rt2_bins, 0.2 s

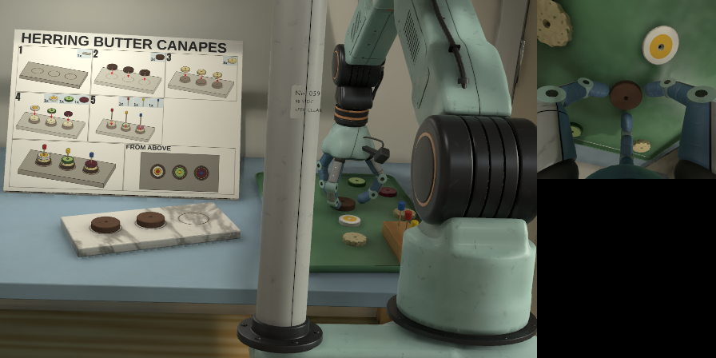R 579 18 16, -1 0 -100, 0 100 0, 53, tips 0 -34 135, 30 18 135, -30 17 135. Base. Camera -916 326 604, 93 -11 -34, -9 -99 7

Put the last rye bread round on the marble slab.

0 128 128 125 128 128 128 159 128 128 128 128 128 128 128 128 128 128 128 128
